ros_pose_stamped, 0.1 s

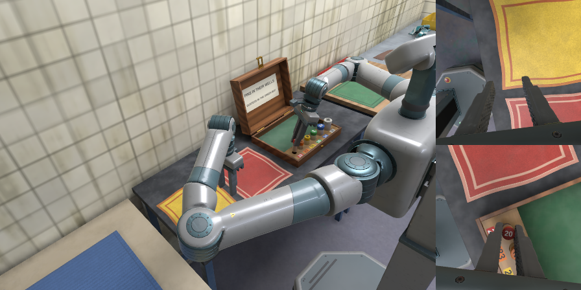R 463 -61 99, 13 22 -97, 86 -51 0, 19. L 430 379 162, 0 -1 -100, 100 0 0, 46. Base. Camera -148 863 933, 62 -49 -61, -67 -74 -8
right_pose: {position: {x: 0.4628, y: -0.0608, z: 0.0994}, orientation: {x: -0.860, y: -0.493, z: -0.112, w: 0.065}}
right_gripper: {position: 0.0191}
left_pose: {position: {x: 0.4301, y: 0.3789, z: 0.1616}, orientation: {x: 0.708, y: 0.707, z: -0.004, w: 0.001}}
left_gripper: {position: 0.0459}
base: {forward: 0.0000, left: 0.0000, turn_left: 0.000}

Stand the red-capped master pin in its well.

right_pose: {position: {x: 0.4622, y: -0.0610, z: 0.0936}, orientation: {x: -0.860, y: -0.493, z: -0.112, w: 0.065}}
right_gripper: {position: 0.0004}
left_pose: {position: {x: 0.4301, y: 0.3790, z: 0.1615}, orientation: {x: 0.708, y: 0.707, z: -0.003, w: 0.001}}
base: {forward: 0.0000, left: -0.0001, turn_left: 0.000}
